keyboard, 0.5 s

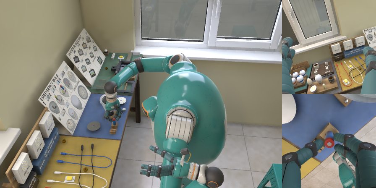R -192 1174 1254, -1 100 -1, 79 1 61, 19, tips 0 -19 145, 12 16 147, -12 17 147. L 10 825 667, -95 -12 27, 22 33 92, 126, tips 0 75 145, 12 -74 147, -12 -74 147. Base. Camera 1244, -2 62 79, 100 2 0

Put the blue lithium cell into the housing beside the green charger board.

R> x19 thumb 0 3 1 index 0 -3 0 middle 0 -8 0
